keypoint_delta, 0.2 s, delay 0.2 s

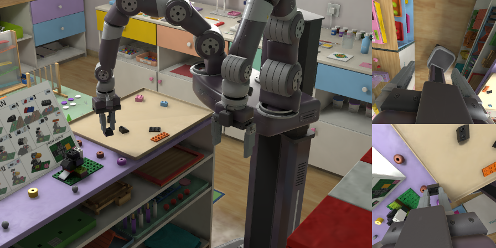R -282 912 1756, 1 100 0, 89 -1 45, 24. L 135 702 1249, 0 100 0, -76 0 65, 94. Base. Camera 1777, 1 45 89, 100 -1 0

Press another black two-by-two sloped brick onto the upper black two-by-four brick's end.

R463471408516499499489499502 L500500500499500500499500499 B500500500
